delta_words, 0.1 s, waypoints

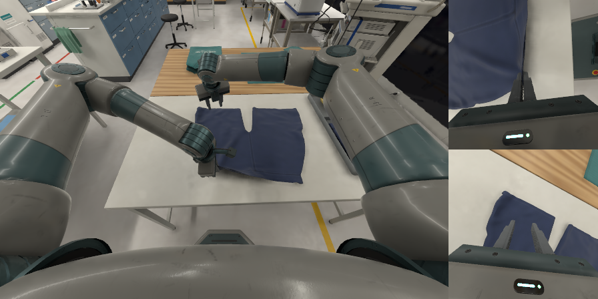R -46 474 602, 0 90 44, 95 -14 28, 46. L -34 551 294, 14 97 21, 0 21 -98, 4. Base. Head 0 54. Camera 1416, 0 82 58, 100 0 0

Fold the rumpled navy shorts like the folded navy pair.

R left 65 down 29 away 44 tipaway 4 cw 10 tipleft 5 L right 0 tipaway 0 open 2 B500500500 E498500
